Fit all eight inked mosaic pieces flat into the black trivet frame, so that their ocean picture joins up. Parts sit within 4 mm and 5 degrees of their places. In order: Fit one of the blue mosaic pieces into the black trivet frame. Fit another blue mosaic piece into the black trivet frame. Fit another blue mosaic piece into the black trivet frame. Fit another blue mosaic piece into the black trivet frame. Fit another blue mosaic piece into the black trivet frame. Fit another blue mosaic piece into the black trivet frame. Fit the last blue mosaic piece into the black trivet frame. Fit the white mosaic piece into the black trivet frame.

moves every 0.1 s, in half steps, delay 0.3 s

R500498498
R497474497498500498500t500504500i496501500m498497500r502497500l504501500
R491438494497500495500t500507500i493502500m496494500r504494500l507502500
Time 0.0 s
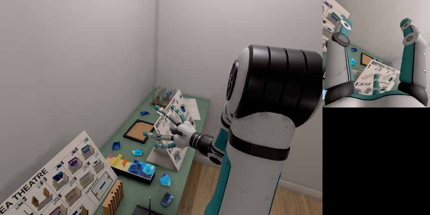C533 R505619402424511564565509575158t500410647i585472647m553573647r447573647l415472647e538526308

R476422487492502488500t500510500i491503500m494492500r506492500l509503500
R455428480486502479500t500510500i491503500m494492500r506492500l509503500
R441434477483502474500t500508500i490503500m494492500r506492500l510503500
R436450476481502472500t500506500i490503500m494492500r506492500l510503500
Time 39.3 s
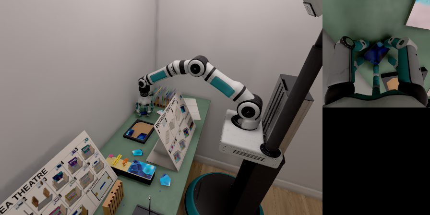C533 R476704545500600500497500400066t500460646i539488647m524533646r475534646l460487646e555592503

Rt500504500l499500500
Rt500504500m497496500
Rt500504500m497496500
Rt500504500
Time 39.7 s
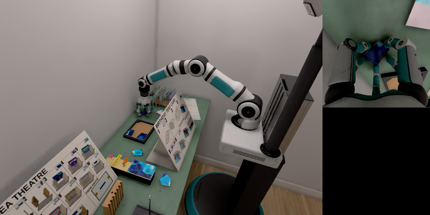C533 R476703545500600500497500400059t500466646i539487647m521529646r476534646l462488647e555592503

Rt500504500m497496500
Rt500504500m497496500
Rt500499500
Rt500501499i497501499m499499499r501498499l502500499
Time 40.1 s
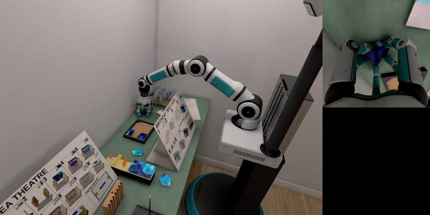C533 R476704545500600500497500400052t500471646i539487647m518525646r475534646l462488647e555592503

Rt500505498i492502498m497495497r504494498l507502498
Rt500507498i491503498m496494497r505493499l509503498
Ri493502498r504494499l507502498
Ri494502498
Rt500502499i494502498m496495497r503495498l506502498
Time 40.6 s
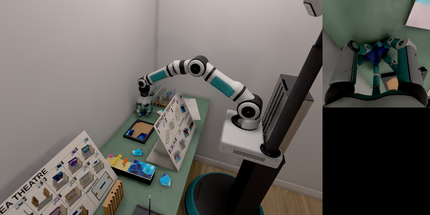C533 R476704545500600500497500400048t500472646i538488646m516522646r476533646l463488646e555592503

Rt500503499i492502498m495494497r504494498l507503498
Rt500504498i491503497m495493496r505493497l508503497
Rt500505498i490503497m494492496l509503497
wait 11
R502502500
hold
R502500500
hold
R504498501
R504494499
R507488497
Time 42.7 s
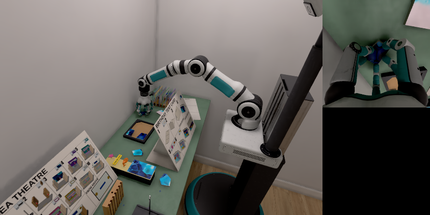C533 R476703545500600500497500400040t500477645i535489646m515520645r478530645l466489645e555592503

R508478493
R508470493
R508470493
R507476495
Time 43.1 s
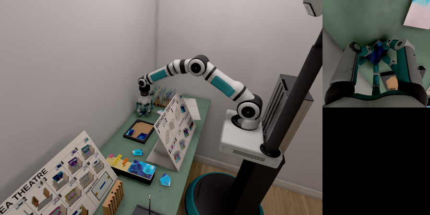C533 R477702545500600500497500400040t500477645i534489646m514520645r478530645l466488645e556591502

R505484497
hold
hold
hold
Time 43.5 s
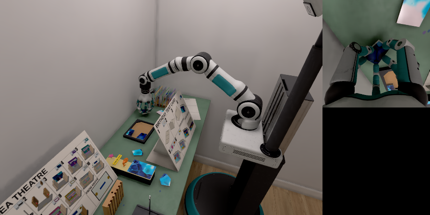C533 R478696543500600500497500400040t500477645i534489646m514520645r478530645l466488645e558587501

R501468486502514509500
R500442469506532518500
R498440451508552528500
R497462436505566536500
R494476431498574538500
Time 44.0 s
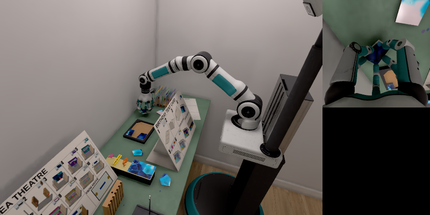C533 R477695542498600501493500400040t500477645i534489646m514520645r478530645l466488645e559584500

R493486435491576535500
R495492438482576529500
R494494440475576523500
R494496440472578517500
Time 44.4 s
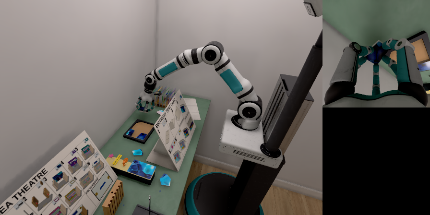C533 R476685530476597510450497414040t500477645i534489646m514520645r478530645l466488645e569568490

R494498441469578512500
R492498439466578505500
R492500439465576499500
R491502439468576489500
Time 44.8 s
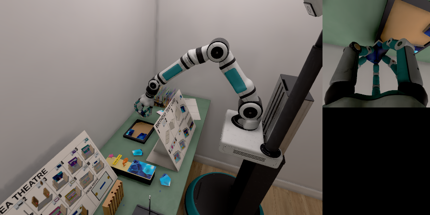C533 R474684517466593512414474457040t500477645i534489646m514520645r478530645l466488645e572563483

R489506436470576479500
R488516432474574470500
R488528432481568465500
R491542447487548473500
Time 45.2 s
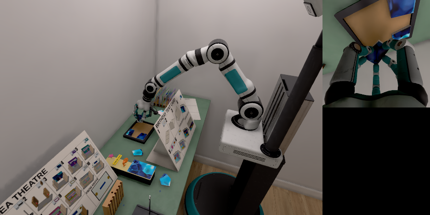C533 R472685503473596508406472518040t500477645i534489646m514520645r478530645l466488645e569564479

R497550467494526482500
R501534486497510493500
R503510497
hold
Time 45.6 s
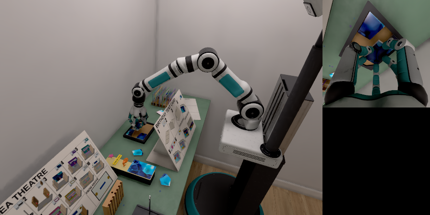C533 R469691489497600501422497562040t500477645i534489646m514519645r478530645l466488645e558575475

R504496501500500500500
hold
hold
hold
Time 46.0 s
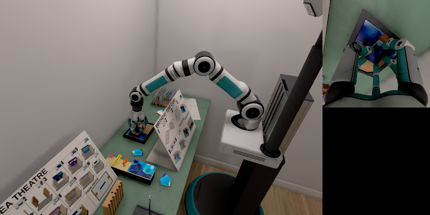C533 R470696487500600500425500566040t500477645i534489646m514519645r478530645l466488645e555578475

R500502502
R498508502500502500500
R498510502
R500510500
R502508500
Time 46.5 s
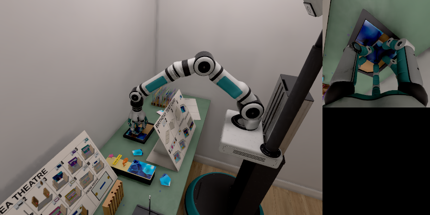C533 R469696487500600500425500566040t500477645i534489646m514519645r478530645l466488645e555578475

R502506498
R500504492
R495500485
R493498484
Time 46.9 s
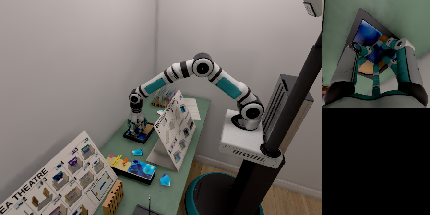C533 R469699487500600500425500566040t500477645i534489646m514519645r478530645l466488645e554580475

R495496487
hold
hold
R504498501
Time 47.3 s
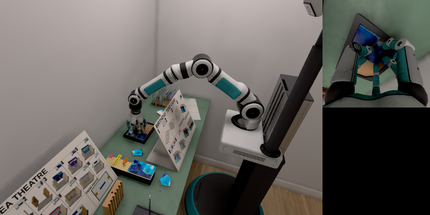C533 R468699484500600500425500567040t500477645i534489646m514519645r478530645l466488645e553581474

hold
R502498500t500504498
Rt500499499i494502498m498498498r504496499l505503498
Rt500488501i501500500m505507500r500501500l499500500
Rt500481502i505498501m510514501r497504501l494499501
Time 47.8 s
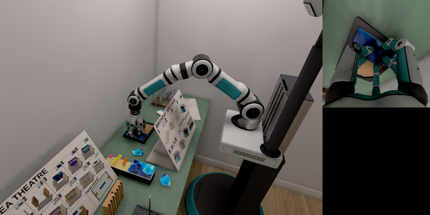C533 R467699483500600500425500566040t500477645i534489646m514519645r478530645l466488645e553581474

Rt500483502i506498501m511514502r496505501l493498501
Rm507510501r497504501
Rt500495500
Ri501500500m501502500
hold
